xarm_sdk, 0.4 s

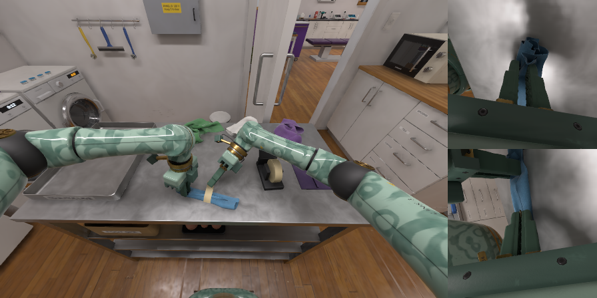R 440 41 37, -55 62 -56, 63 -14 -77, 2. L 421 130 17, -13 5 -99, 92 -36 -14, 11. Base. Head 0 45. Camera 163 0 477, 71 0 -71, 0 -100 0
right.set_servo_cartesian([439.8, 40.8, 37.2, -126.2, -18.4, 54.2])
right.set_gripper_position(12)
left.set_servo_cartesian([420.6, 130.3, 17.4, -171.9, 0.0, 68.5])
left.set_gripper_position(82)
base.move(0.0, 0.0, 0.0)
head.move(0.0, 45.0)

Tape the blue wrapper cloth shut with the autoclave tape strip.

right.set_servo_cartesian([439.7, 40.8, 37.1, -126.2, -18.4, 54.2])
right.set_gripper_position(120)
left.set_servo_cartesian([420.6, 130.3, 16.2, -171.9, 0.0, 68.5])
head.move(-0.1, 45.0)
